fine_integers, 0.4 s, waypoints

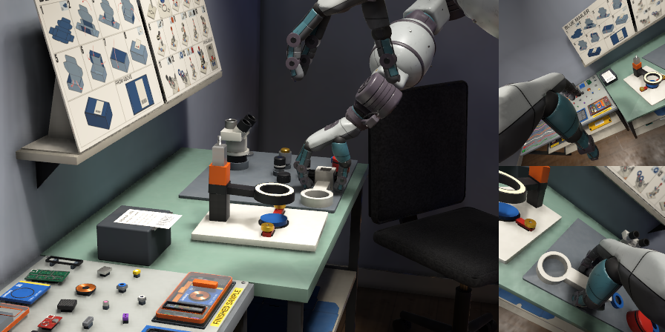R 673 -180 32, 2 -1 -100, 100 -3 2, 51, tips 21 22 153, 30 93 155, 5 93 155. L 567 445 426, 0 0 -100, -100 0 0, 119, tips 22 14 152, 30 -130 154, 6 -130 154. Base. Camera 436 1715 662, 21 -93 -30, -98 -22 1
67315,-17988,3151,22390,21811,130,5059,2103,2213,15327,3022,9329,15499,528,9296,15452,56694,44452,42629,22202,-22227,43,11900,2155,1360,15192,2990,-12962,15359,581,-13014,15448,0,0,0

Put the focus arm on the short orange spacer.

67323,-17955,3202,22385,21804,138,3959,2103,2713,15327,3022,8729,15499,628,8796,15451,56692,44459,42618,22198,-22227,44,11900,2155,1359,15193,2990,-12960,15360,581,-13012,15448,1,-2,1
